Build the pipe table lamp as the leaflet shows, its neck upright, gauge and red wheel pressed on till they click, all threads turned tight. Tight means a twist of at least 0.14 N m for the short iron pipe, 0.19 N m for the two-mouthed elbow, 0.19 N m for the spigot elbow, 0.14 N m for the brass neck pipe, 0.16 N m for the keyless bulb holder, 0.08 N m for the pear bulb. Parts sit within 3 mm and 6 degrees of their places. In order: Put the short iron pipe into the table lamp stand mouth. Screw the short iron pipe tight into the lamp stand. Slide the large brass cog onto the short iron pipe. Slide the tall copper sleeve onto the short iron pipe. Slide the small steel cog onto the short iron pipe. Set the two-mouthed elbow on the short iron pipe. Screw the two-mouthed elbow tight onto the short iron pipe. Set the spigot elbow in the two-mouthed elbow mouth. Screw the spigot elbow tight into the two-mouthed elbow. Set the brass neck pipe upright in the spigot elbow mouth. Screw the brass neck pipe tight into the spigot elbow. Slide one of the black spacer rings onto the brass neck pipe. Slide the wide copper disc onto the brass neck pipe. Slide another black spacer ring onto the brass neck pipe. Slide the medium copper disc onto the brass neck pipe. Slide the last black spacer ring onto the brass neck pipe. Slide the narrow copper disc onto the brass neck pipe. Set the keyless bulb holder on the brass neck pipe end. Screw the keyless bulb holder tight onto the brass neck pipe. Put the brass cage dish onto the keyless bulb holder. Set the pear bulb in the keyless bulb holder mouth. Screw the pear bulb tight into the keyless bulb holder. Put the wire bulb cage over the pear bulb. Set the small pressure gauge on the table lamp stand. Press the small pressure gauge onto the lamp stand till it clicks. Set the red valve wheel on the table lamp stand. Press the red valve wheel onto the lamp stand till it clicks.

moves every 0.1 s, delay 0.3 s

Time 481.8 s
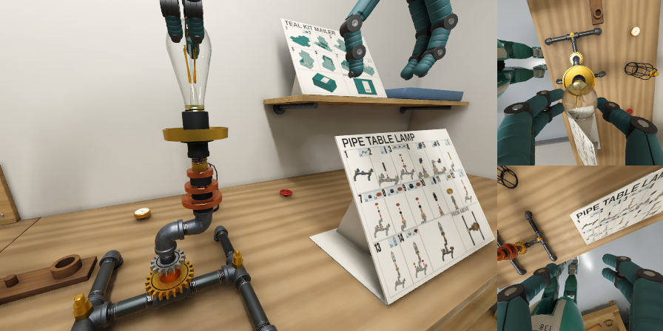C515 R549485324500600500600500502066t500458646i512541647m488541647e602441273 L482478319501600500493500600044t500531646i512469646m488470646e425438275 E496516

hold
L501502498
L501502497
L501501496
L502502495e498496498
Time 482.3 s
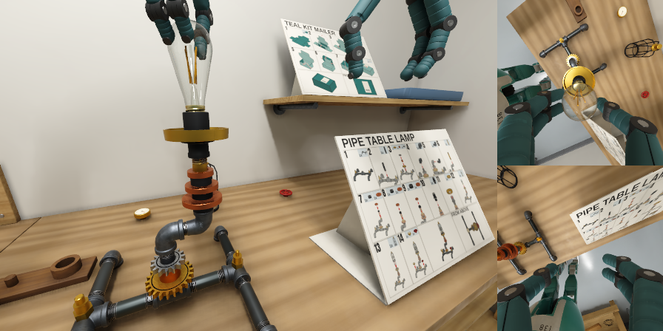C515 R549485324500600500600500502066t500458646i512541647m488541647e602441274 L482478319501600499518500598044t500531646i512470646m488470646e425440276 E496516

L502502495
L502501495
L501502497500501500500
hold
hold
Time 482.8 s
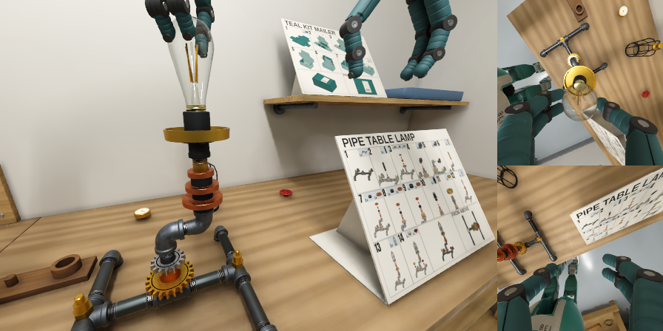C515 R549485324500600500600500502066t500458646i512541647m488541647e602441274 L483478317500600500518500598044t500531645i512470646m488470646e424439275 E496516

L500501500499517500500
L499501500500532500500
L500501500500525500500
Li500505499m500510498
hold
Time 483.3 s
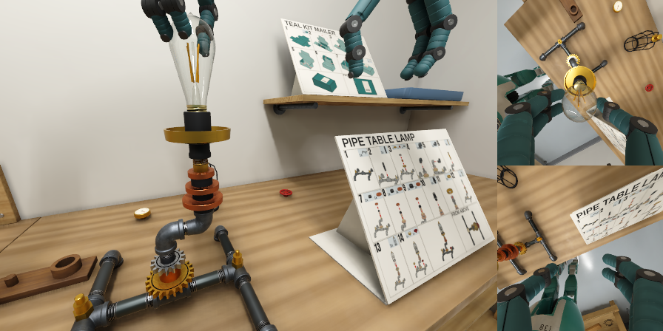C515 R549485324500600500600500502066t500458646i512541647m488541647e602441274 L483477317501600500534500594044t500531645i512471646m488469646e424439275 E496516

hold
L499501501
L499501502
L499501502
L499501502
L499501502
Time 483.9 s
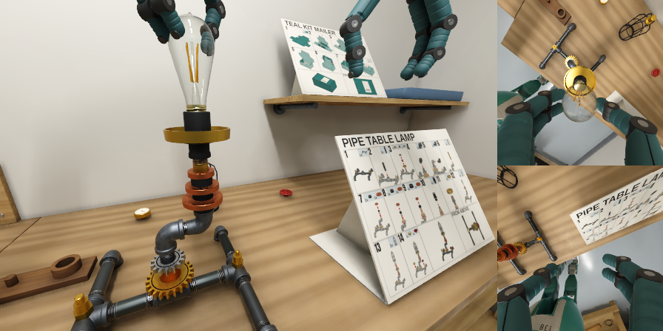C515 R549485324500600500600500502066t500458646i512541647m488541647e602441274 L483477317501600500548500588044t500531645i512471646m488469646e424440276 E496516

L499501501500501500500
hold
hold
Lt500495499i500503500m500505500
Lt500499500i500501500m500501500
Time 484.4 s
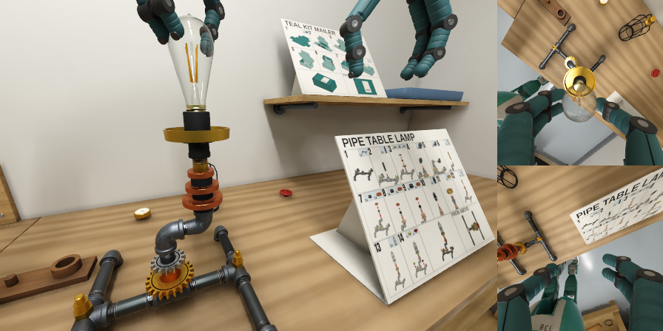C515 R549485324500600500600500502066t500458646i512541647m488541647e602441274 L482477318501600500548500588045t500532646i512471646m488469646e424440276 E496516

Lt500502500i500499500m500499500
Lt500503500i500497500m500497500
Lt500504500i500496500m500496500
Lt500508500i500491500m500492500
Lt500508500i500491500m500492500
Lm500495500
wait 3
